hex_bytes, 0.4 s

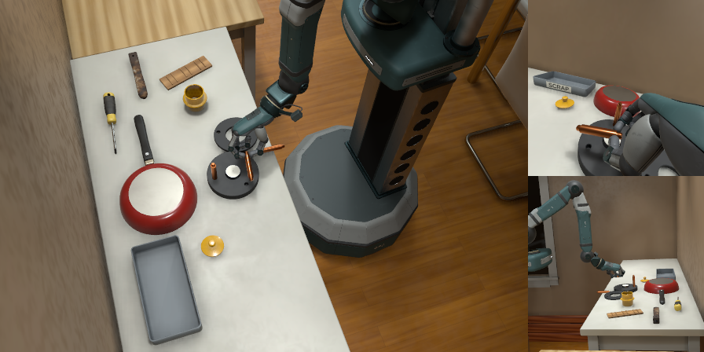R -25 1217 756, -4 84 -54, -98 -14 -13, 1, tips 17 35 106, 18 58 108, 7 44 65. Base. Camera 1293, 1 87 50, 100 -2 0

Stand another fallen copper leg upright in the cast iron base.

8978357CA7F25FF4B5FF180080080080080080080080D7EE800800800
